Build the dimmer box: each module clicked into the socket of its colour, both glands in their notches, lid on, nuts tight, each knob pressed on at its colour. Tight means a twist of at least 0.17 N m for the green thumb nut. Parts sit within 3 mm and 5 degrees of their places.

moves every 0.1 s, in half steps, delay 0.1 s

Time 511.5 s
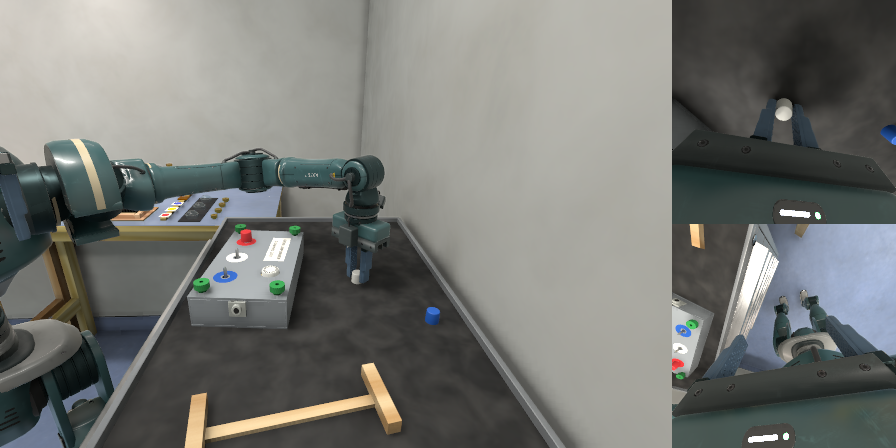C522 R408545331501600501430501429110e358503276 L517594408500600500572500431022e458552453

hold
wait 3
L500486500
L500468500
L500436498
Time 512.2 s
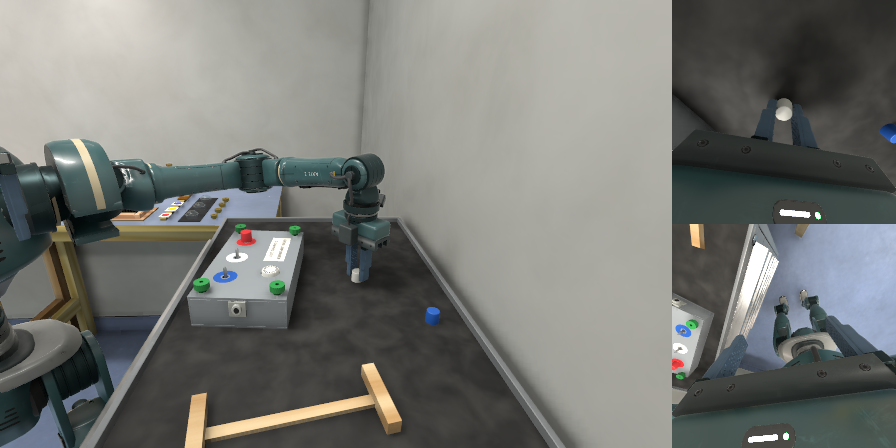C522 R408545331501600501430501429110e358503276 L517592408500600500572500431022e458552452

L496414498498498498500
L474404498489500489500
L446410497482500481500
L411438494485502485500e421432577
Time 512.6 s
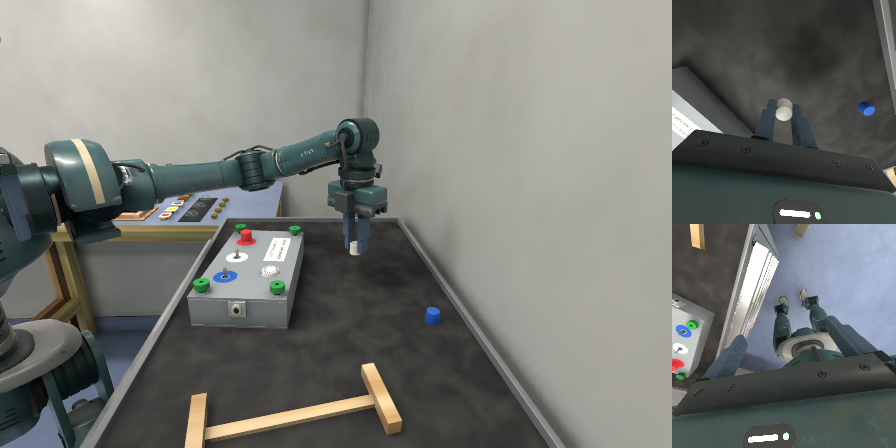C522 R408545331500600501430501429110e358503276 L514575408506600495572493431022e458550452

L387468490487502493500e416440568
L377488489490502501500
L375490489492502503500
L375490489492502505500
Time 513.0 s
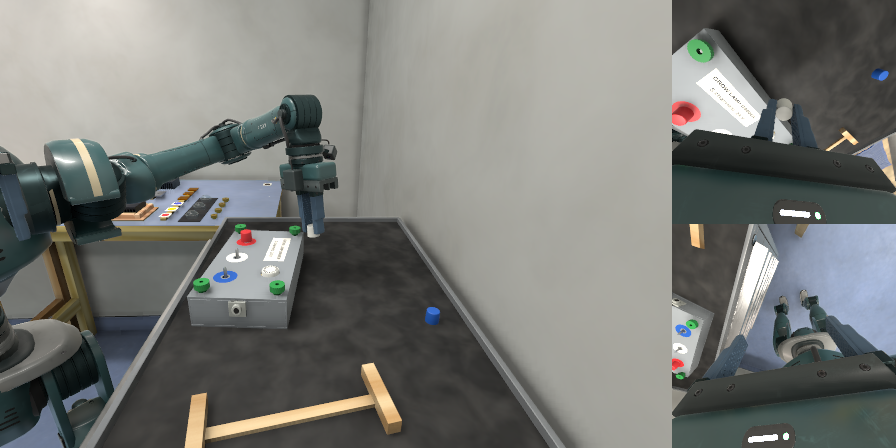C522 R408545331500600501430501429110e358503276 L491568406511599487571484431022e441538467

L377490489494504505500
L383492490505502512500
L395492489517502515500
L423494491522502516500e515480489
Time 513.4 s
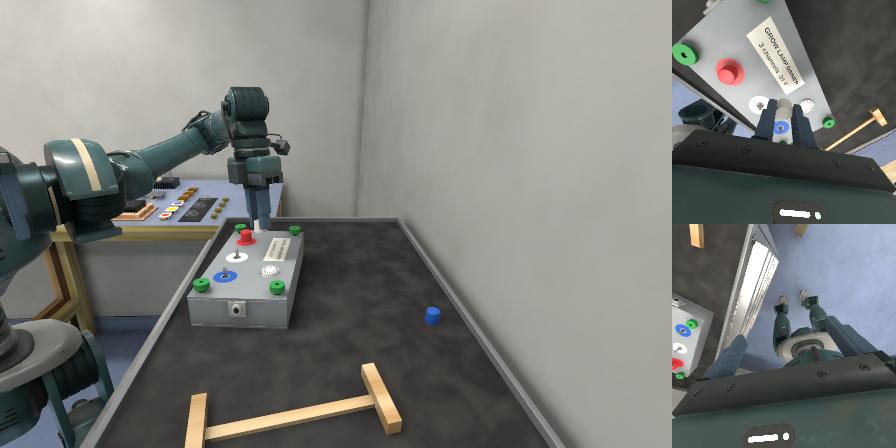C522 R407544331501600501430501429110e358503276 L467566405507599489570487430022e427533473

L451498492519502512500e517472484
L476504496511500507500
L492508499
L500510500
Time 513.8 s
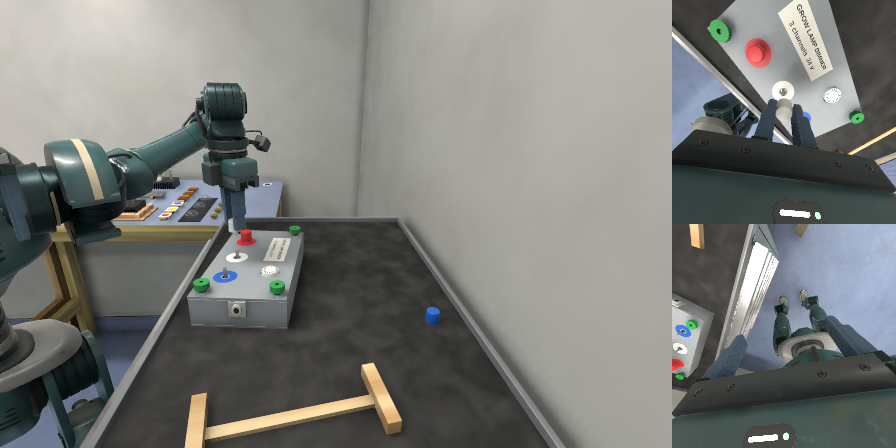C522 R408545331501600501430501429110e358503276 L458566404500600500570500429022e429529471

L500508500
L500504500
L500502500
hold
hold
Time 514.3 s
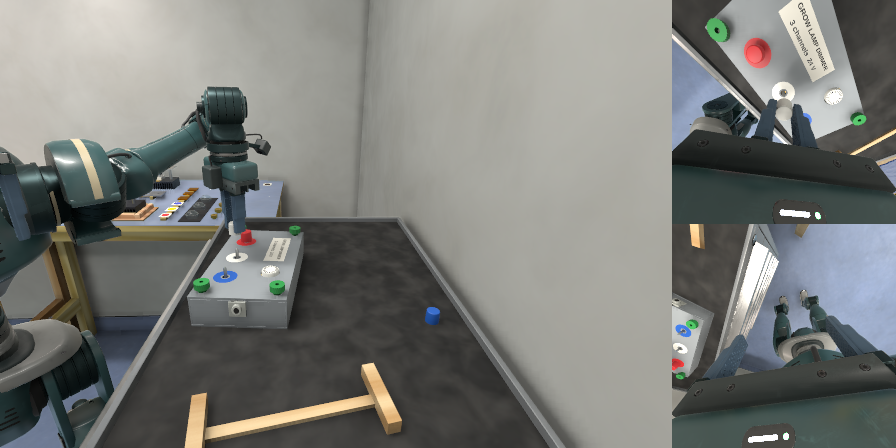C522 R408545331501600501430501429110e358503276 L458567404500600500570500429022e429529471

hold
L500506504496500504500
L501510506493500509500
L501508506
hold
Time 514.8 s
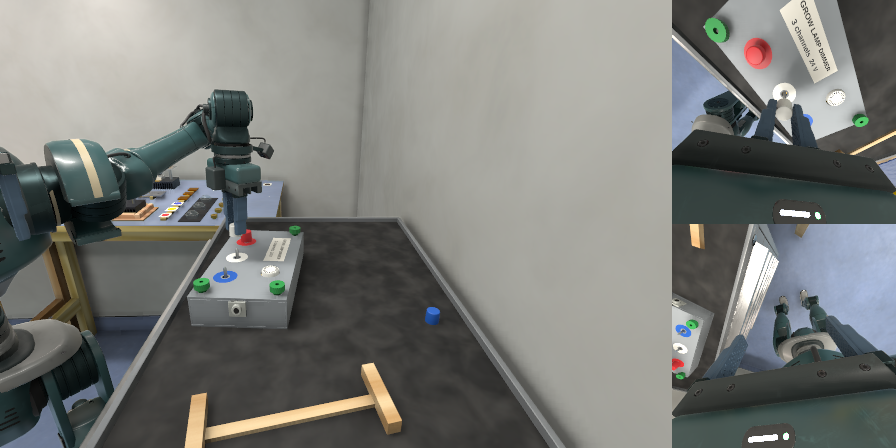C522 R408545331501600501430501429110e358503276 L458569404496600496570500429022e427529472

hold
hold
hold
L500504500
L500520498
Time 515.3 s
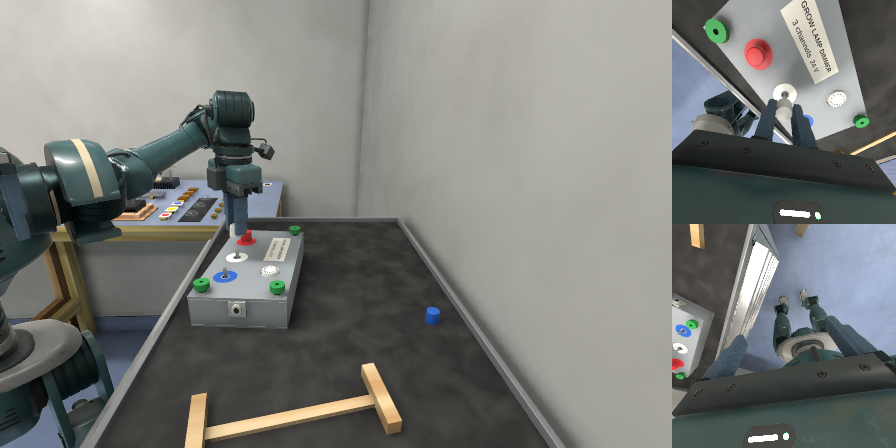C522 R408545331501600501430501429110e358503276 L458569405496600496570500429022e427529472

L500538496
L500546498
L500544500
L500538500
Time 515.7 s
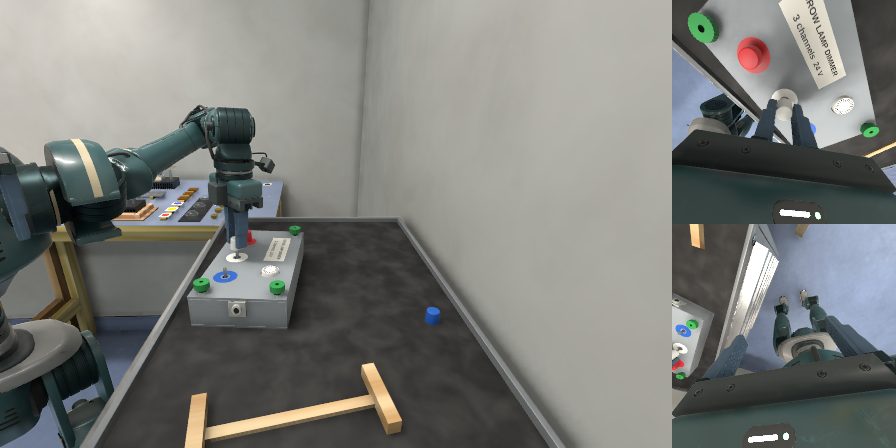C522 R408545331501600501430501429110e358503276 L458577404496600496570500429022e426530473

L500534500
L500530502
L500536502
L502536504
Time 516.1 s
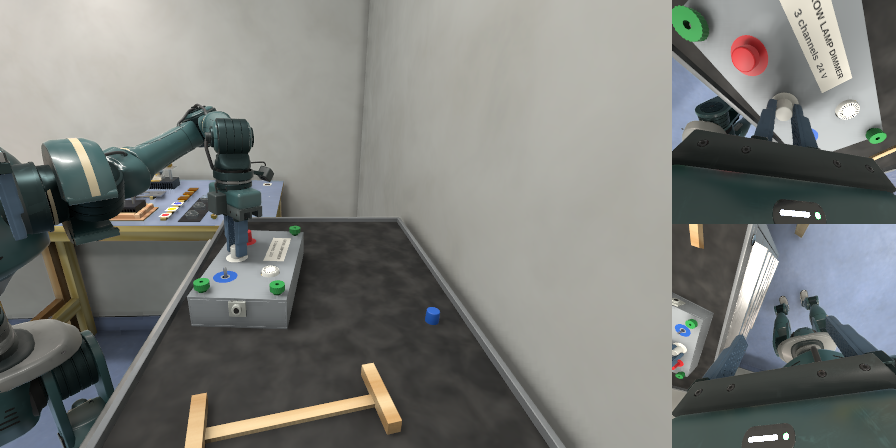C522 R407544331501600501430501429110e358503276 L458580404497600496570499429022e425529473

L502532504
L500528504
L500528504
hold
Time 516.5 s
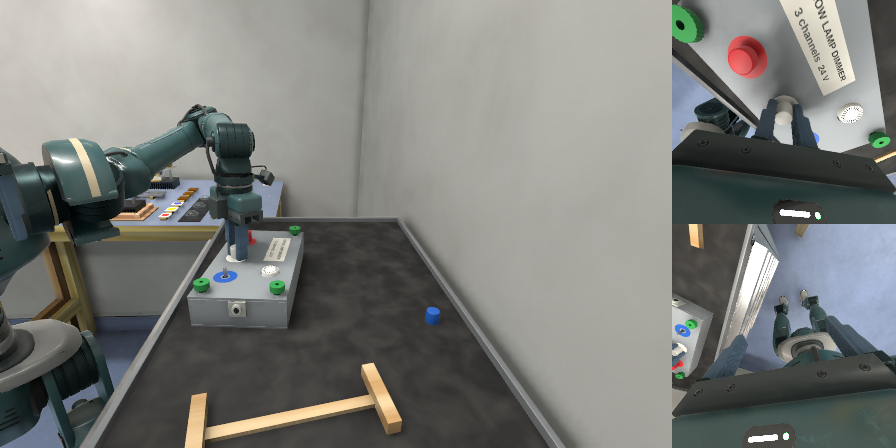C522 R407545331501600501430501429110e358503276 L458582404497600496570499429022e425529473

hold
L502504502
L502504502500500502510
L500504502500500502506
L496500504
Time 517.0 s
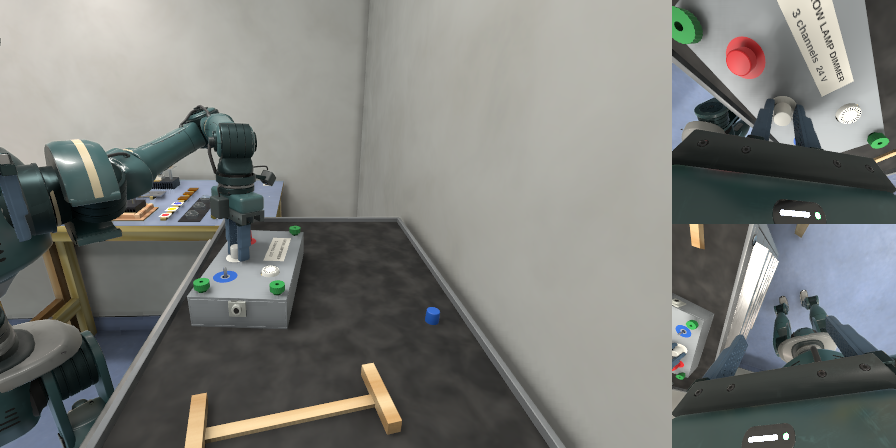C522 R408545331500600501430501429110e358503276 L458582404496600495570499429031e425529473

L498488502
L506470499496502498508
L527452492489508491500
L553444483483514487500
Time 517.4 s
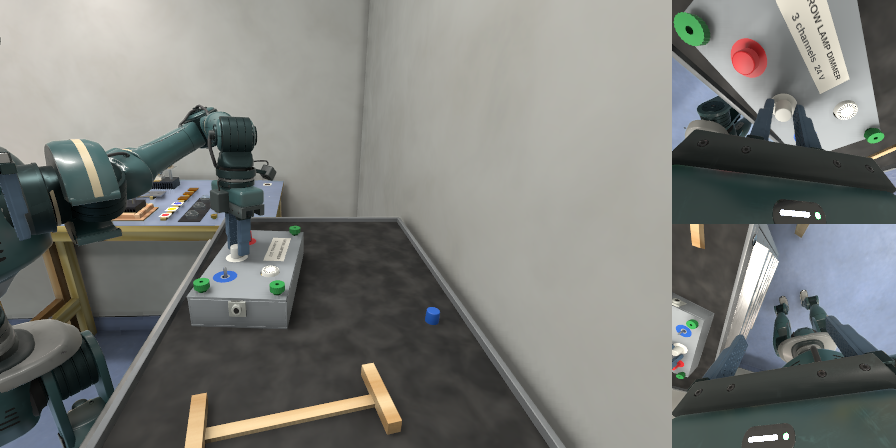C522 R408544331501600501430501429110e358503276 L458579404496600495570499429028e425529473

L584462474489522487500
L610486468499528488500
L621502465505530488500
L623504463507530487500
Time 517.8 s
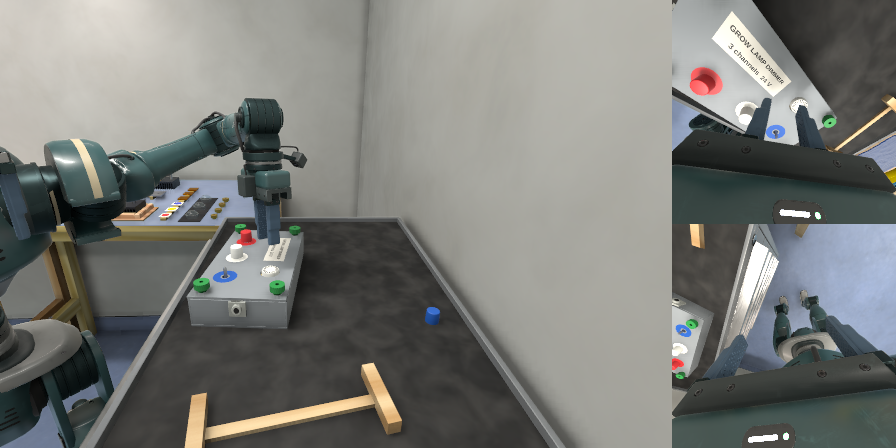C522 R408544331501600500430501429110e358503276 L477571399504599488556488418036e435534469

L621504463509530487500
L621504463511532487500
L621504463511530489500e589584396
L621504463513530491500e573552391
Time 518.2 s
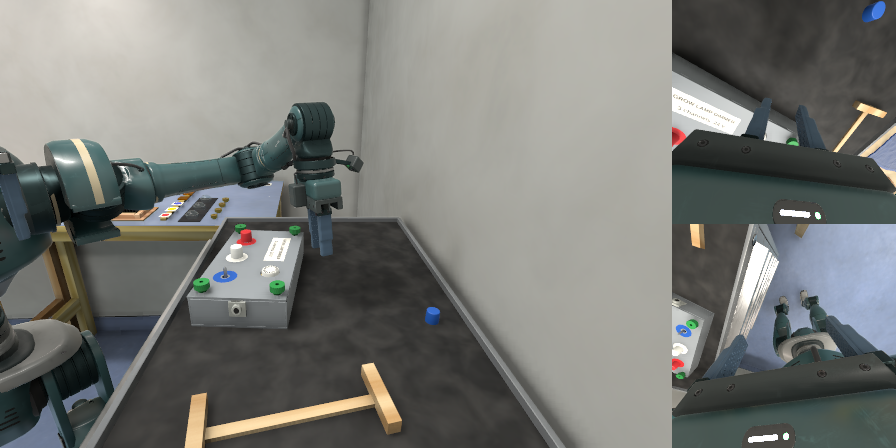C522 R408544331501600500430501429110e358503276 L502571391510599492535489407036e457549454

L619502463515532493500e557510399
L619502463516532495500e547480401
L617500465514530495500e539466402
L611500466510528495500
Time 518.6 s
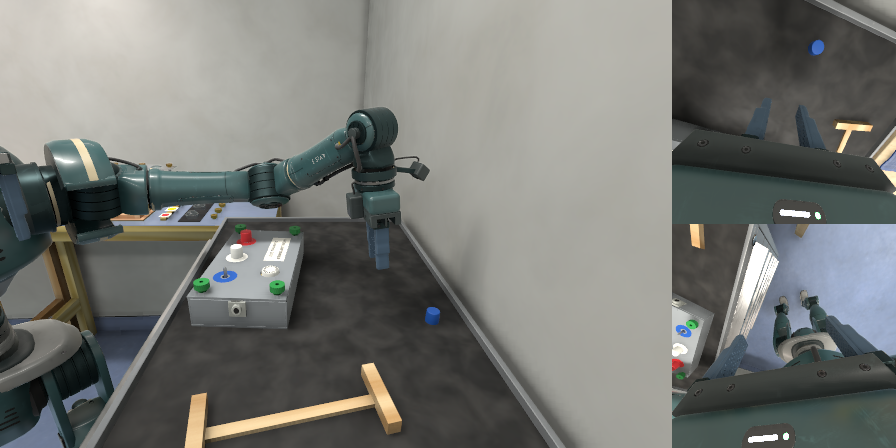C522 R408545331501600500430501429110e358503276 L527572383512599498513496401036e470553432

L600514471508526495500
L586534476505524493500
L561544485503516494500
L530540493502508496500
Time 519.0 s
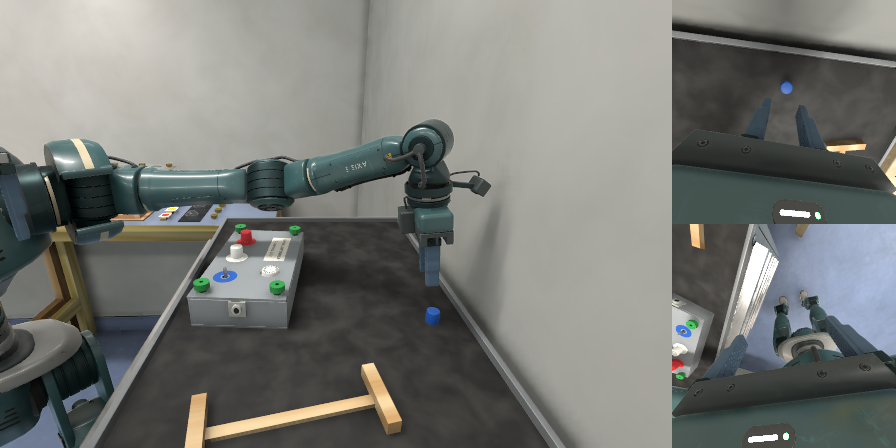C522 R408544331501600500430501429110e358503276 L546576377514599499495500400036e475547411

L510528499
L502516502
hold
L500504500
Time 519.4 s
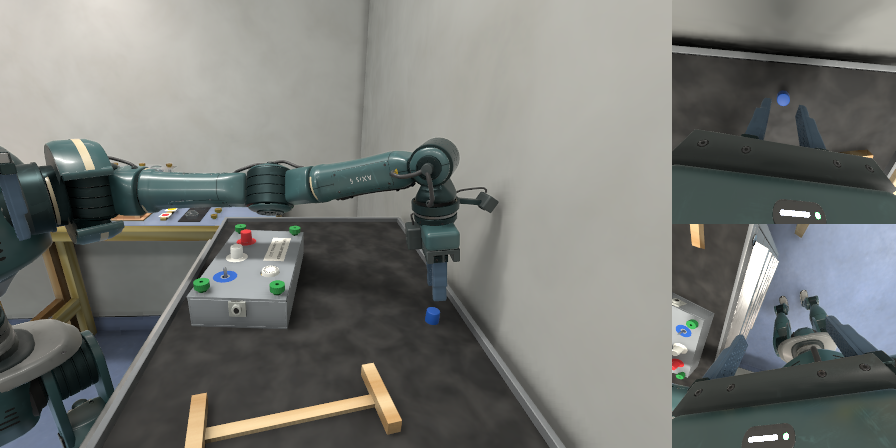C522 R408544331501600500430501429110e358503276 L548581376515599499494500400036e475549408

hold
hold
hold
L502512500
L502526500
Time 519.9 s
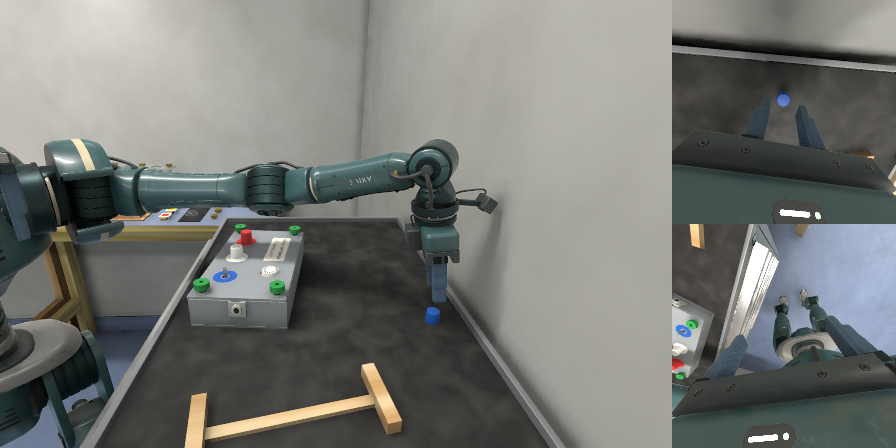C522 R408545331501600501430501429110e358503276 L548581376515599499494500400036e475549409

L502546500
L500556500
L500550500
L500536500
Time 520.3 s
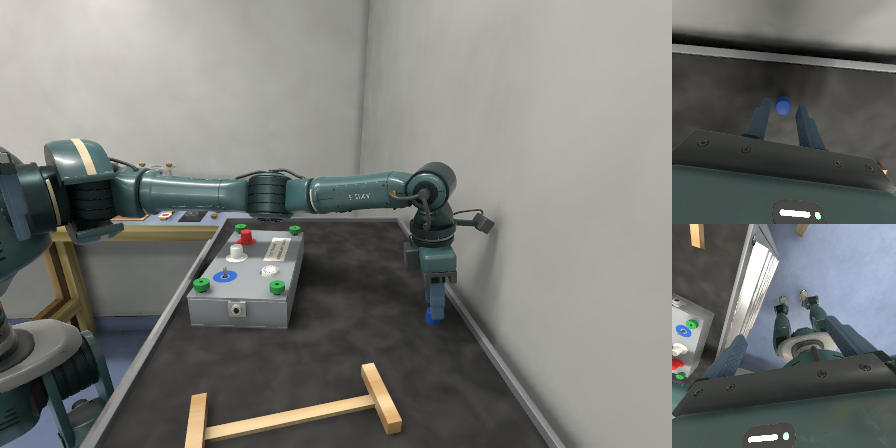C522 R408545331501600501430501429110e358503276 L549591376515599499494500400036e475553410

L500518500
hold
hold
L500500500498500500475
hold
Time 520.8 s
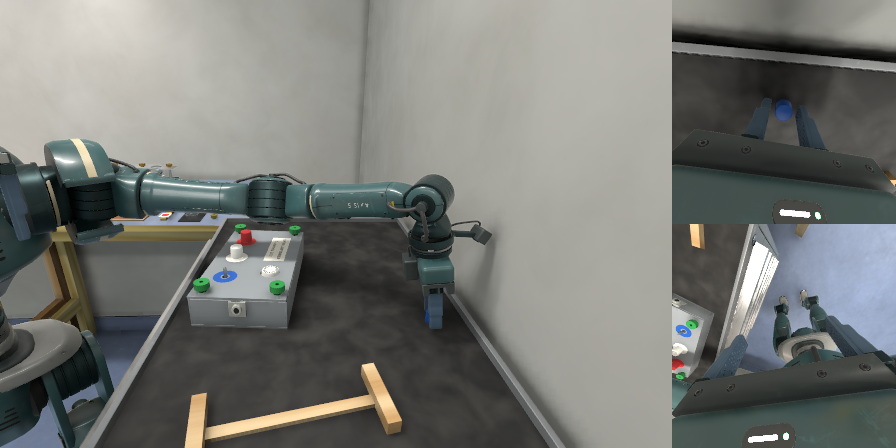C522 R408545331501600501430501429110e358503276 L549594376515599499494500400036e475555411

L500500500500500500500
hold
hold
hold
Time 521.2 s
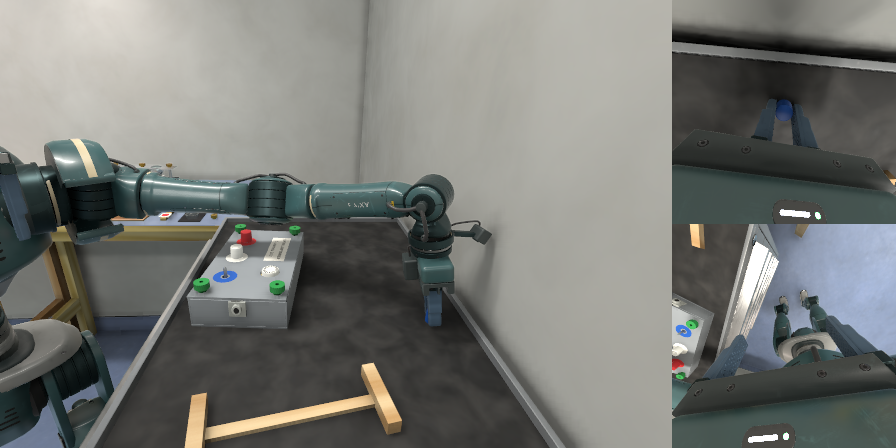C522 R408545331501600501430501429110e358503276 L549594376515599499494500400022e475555411

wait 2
L500484500
L500464500
L500432500
L494408501500502500500
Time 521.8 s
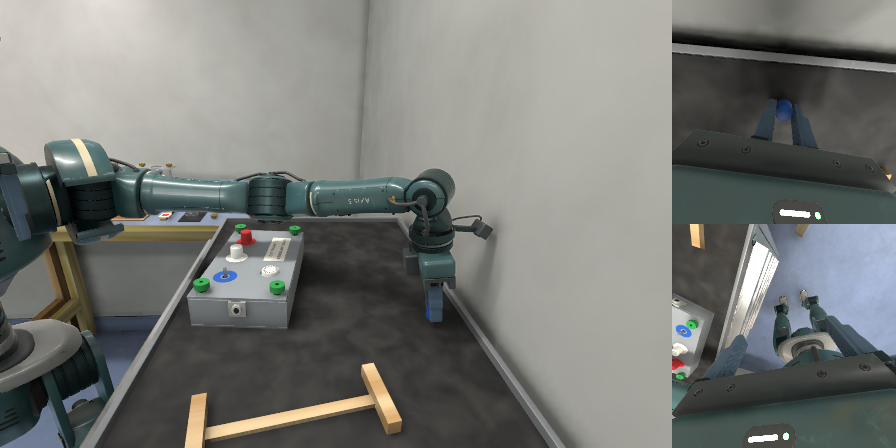C522 R408545331501600501430501429110e358503276 L549592376515599499494500400022e475554411

L468402503500510500500
L436418504500520500500
L411448510500526500500
L395478511498532500500e477512600
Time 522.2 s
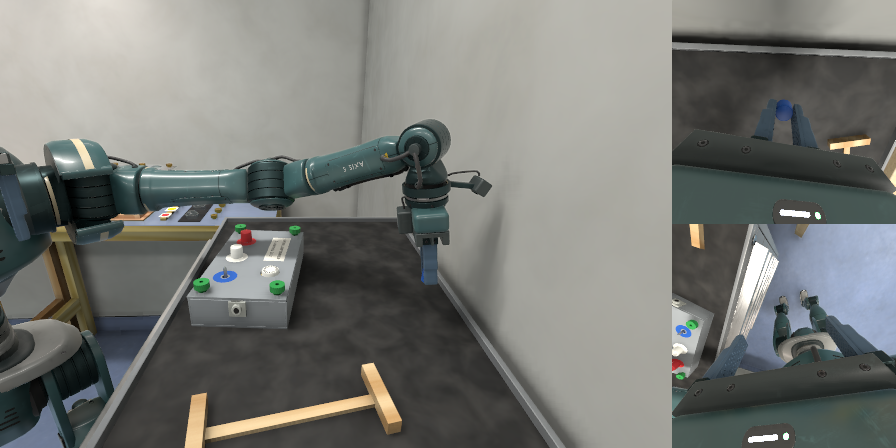C522 R408545331501600501430501429110e358503276 L542573377516599498487500401022e475548415

L382494510498536502500e469510603
L374498509498538502500
L368496510498538502500
L369494512496540500500
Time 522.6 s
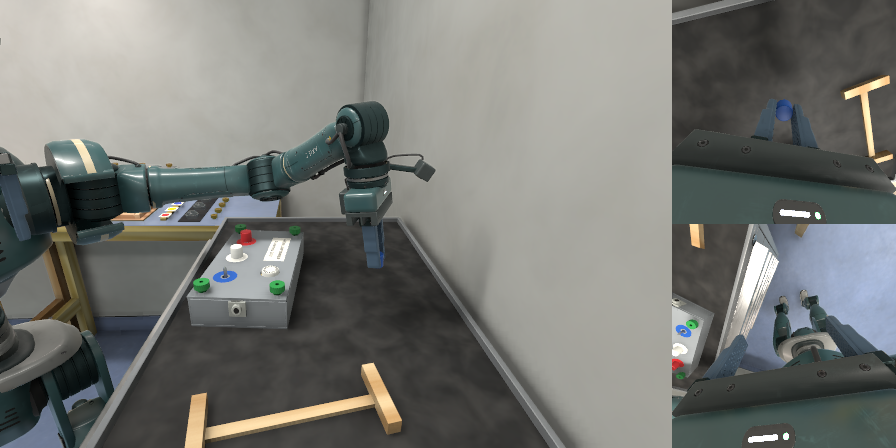C522 R408545331500600501430501429110e358503276 L519569379516598493463500407022e469550435

L369494512496540500500
L369494512498540502500
L368494510498540502500
L368494510496540502500
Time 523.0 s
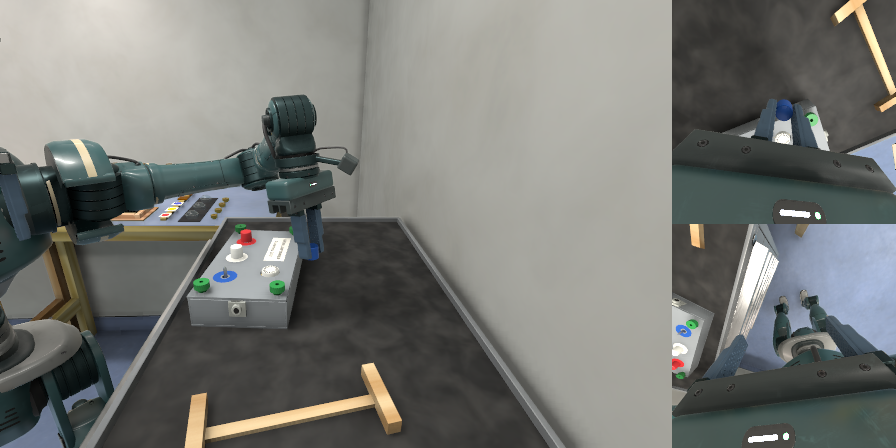C522 R408544331500600501430501429110e358503276 L492568382515598488439499421022e459549451

L373494511498538502500
L380494511498536502500
L406496506500528504500
L436498504504520504500
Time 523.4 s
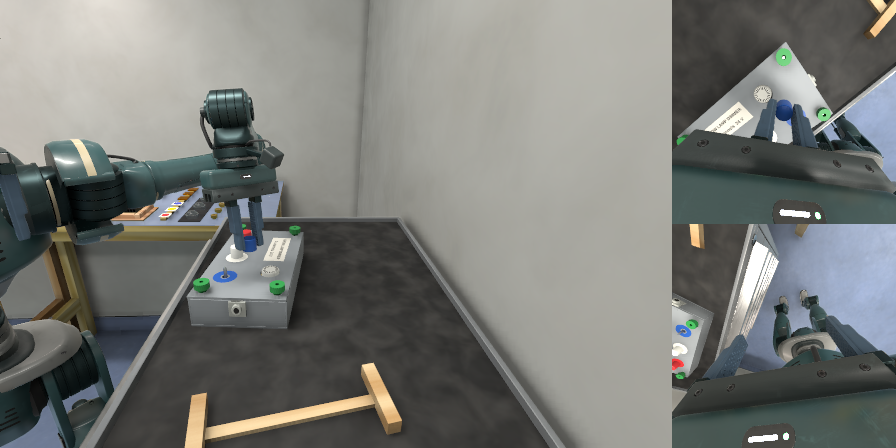C522 R408545331500600501430501429110e358503276 L466567385511598483420499440022e450546460

L466502503506512503500
L488508501504504502500
L498510500
L500508500502500500500
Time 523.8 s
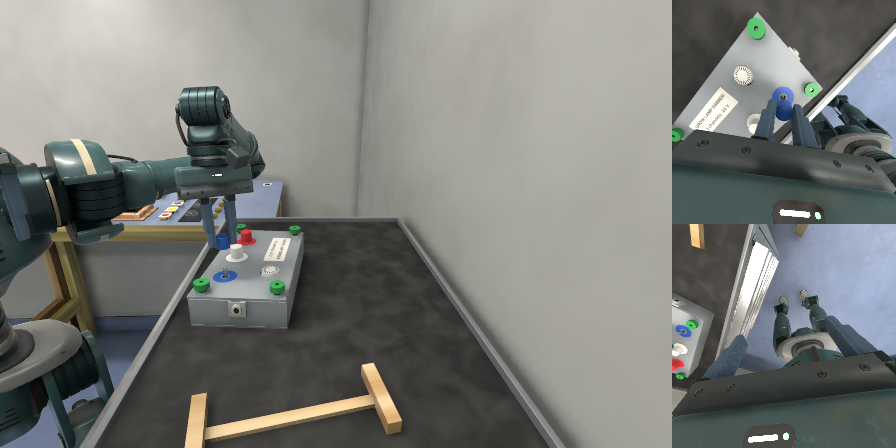C522 R408545331501600501430501429110e358503276 L458567385508599485415499448022e450546461

L500504498
L500504498
hold
hold
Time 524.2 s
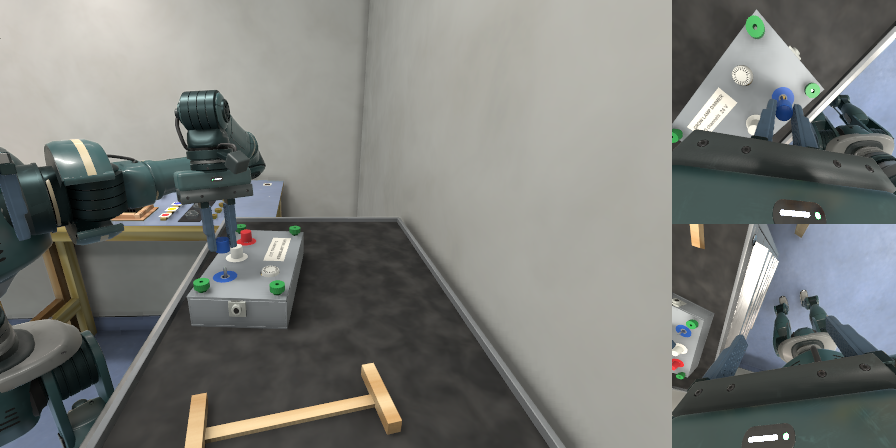C522 R408545331501600501430501429110e358503276 L458568385508599486415500448022e450546461

hold
L500512500
L500530500
L500542500
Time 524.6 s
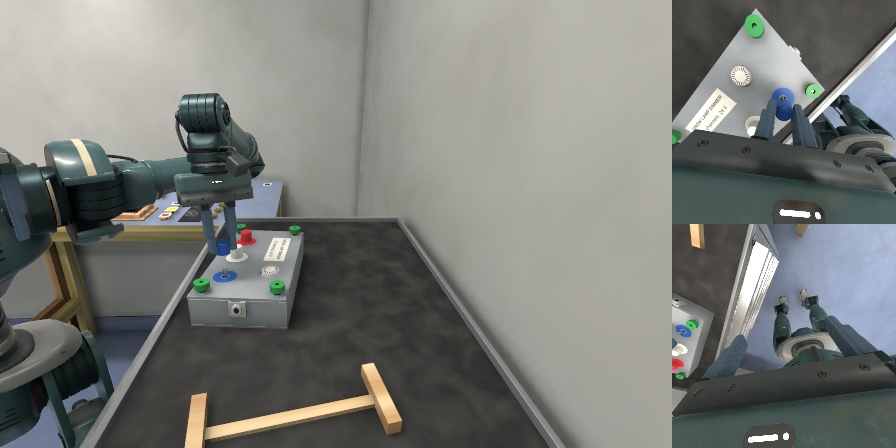C522 R408545331501600501430501429110e358503276 L458569385508599486415500448022e449546461

L502546500
L500542500
L500536500
L500530500
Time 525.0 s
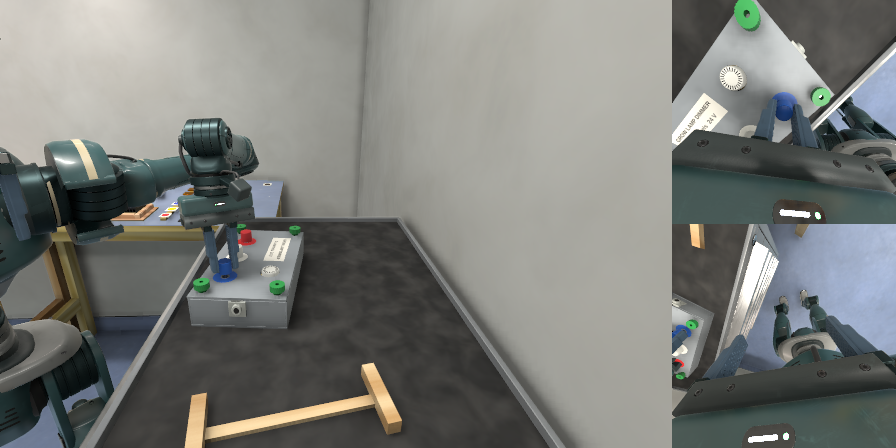C522 R408545331501600501430501429110e358503276 L458579385508599486415500448022e445545464

L500528500
L500534500
L500536502
hold
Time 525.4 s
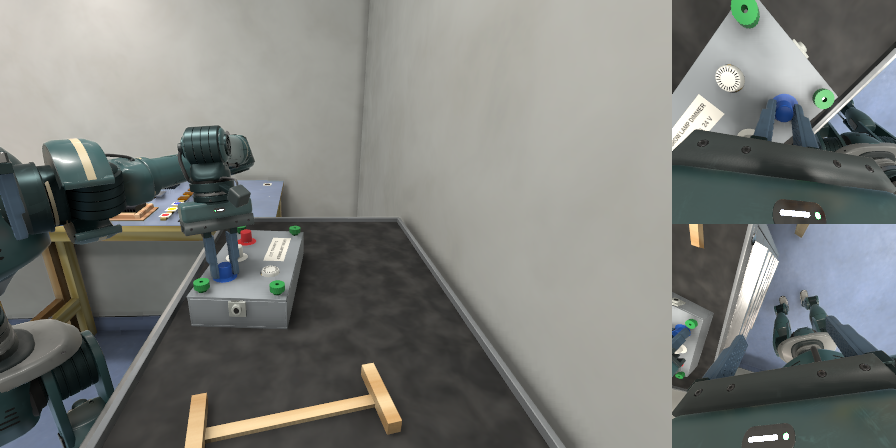C522 R407545331501600501430501429110e358503276 L458581385509598485415500447023e443544466

L500530502
hold
hold
L502504502
L500504500504500504510
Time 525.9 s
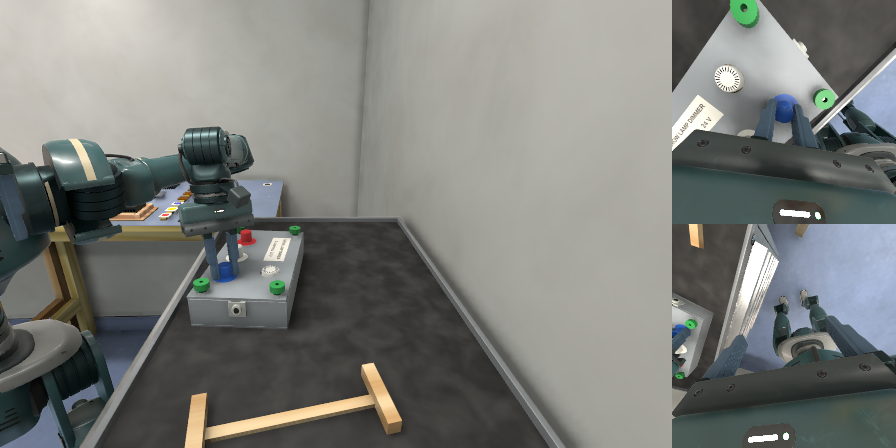C522 R407545331501600501430501429110e358503276 L458581385509598485415500448022e443544466

L500504500502500502506
L500500500502500500500
L502488502
L502470502
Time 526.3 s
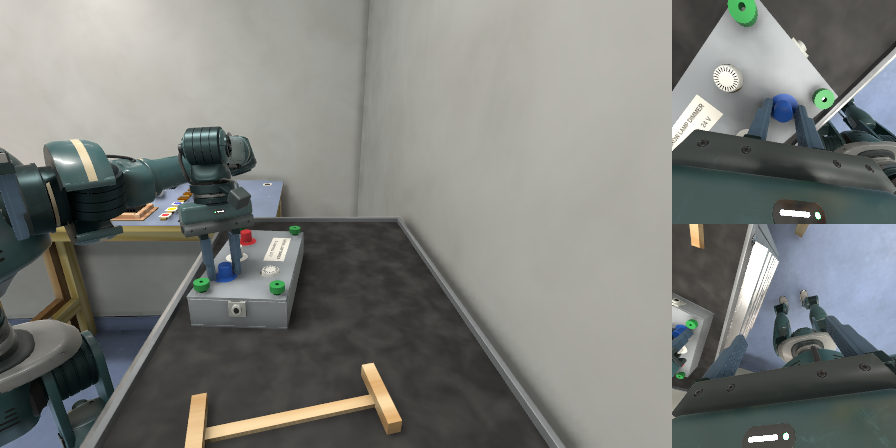C522 R407544331501600501430501429110e358503276 L457581385508599487415500448032e444545465

L500446502
L497430508496500500540
L495430529490500499540
L492440549486500497536
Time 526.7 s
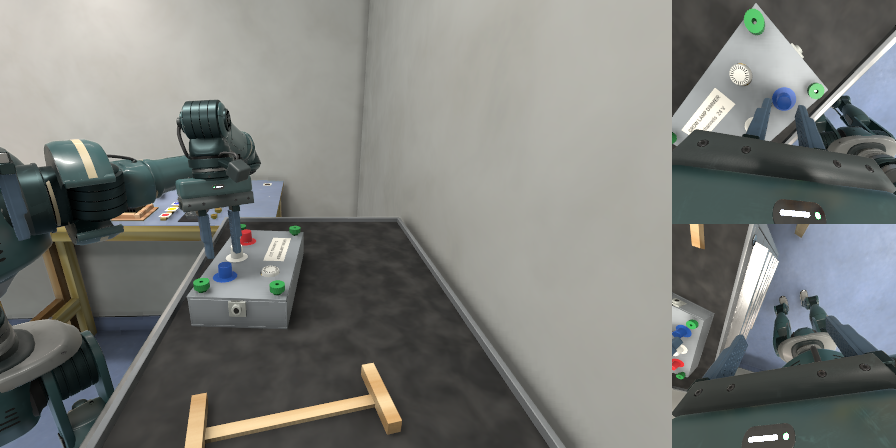C522 R408544331501600501430501429110e358503276 L457571386508599486415499448034e447545464

L488452563486500495500
L488460565488500495500
L491470555490500495500
L493480539494500497500
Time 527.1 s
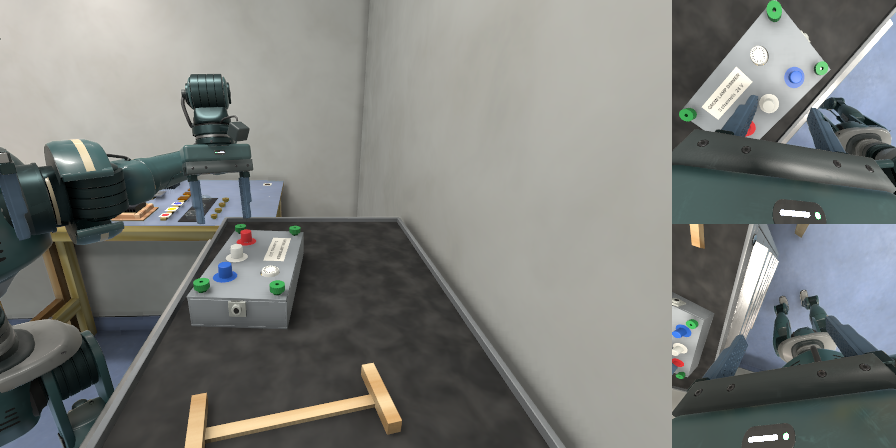C522 R407544331501600501430501429110e358503276 L455560399512596475415497448070e431546473

L498490518
hold
L500502500500500500500
L500502500
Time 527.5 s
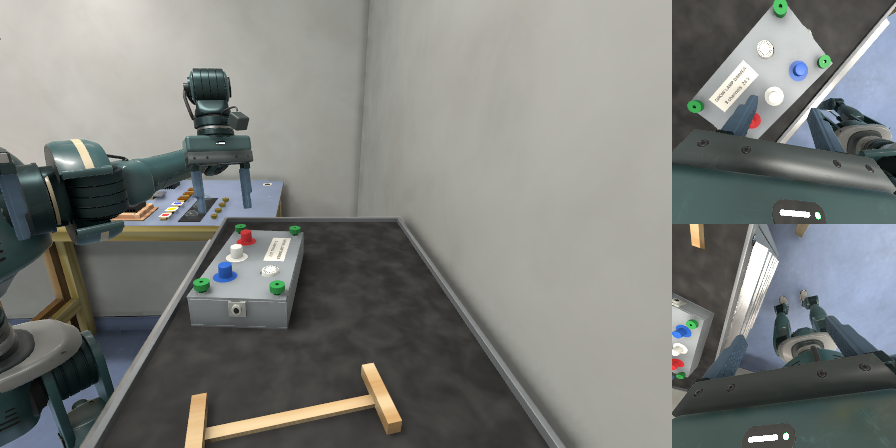C522 R408544331501600501430501429110e358503276 L455558403512595473415496448070e425547476

hold
hold
hold
hold
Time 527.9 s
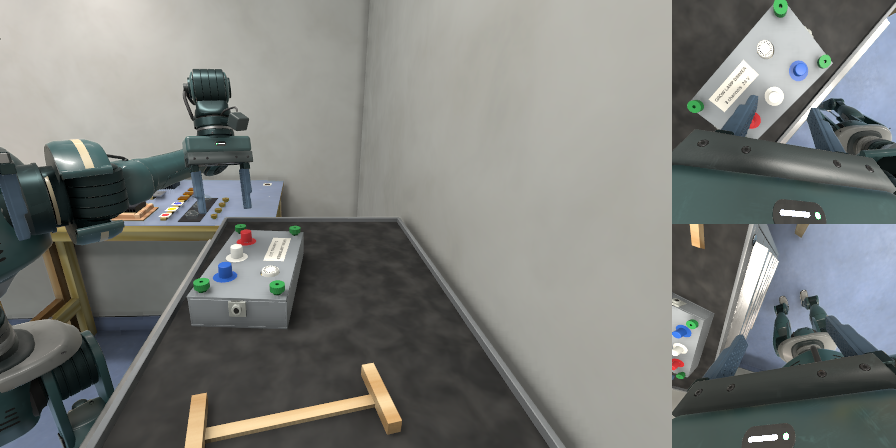C522 R408544331501600501430501429110e358503276 L455558403513595473415496448070e425547476

hold
hold
hold
hold
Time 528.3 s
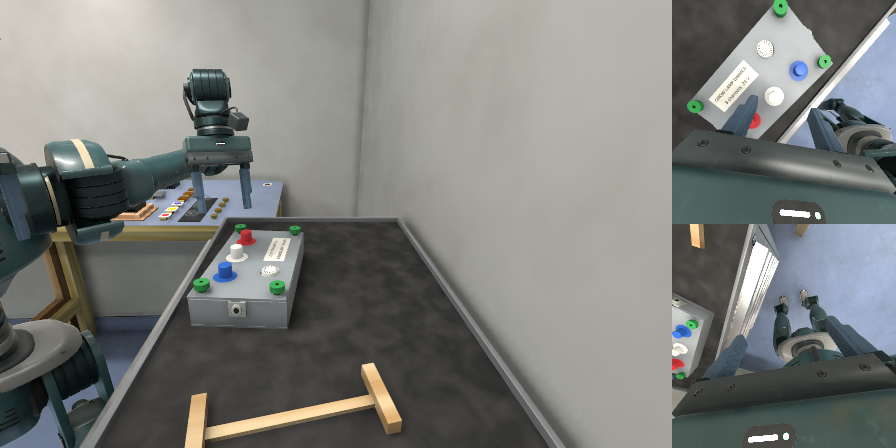C522 R408544331501600501430501429110e358503276 L454558403513595473415496448070e425547476

done
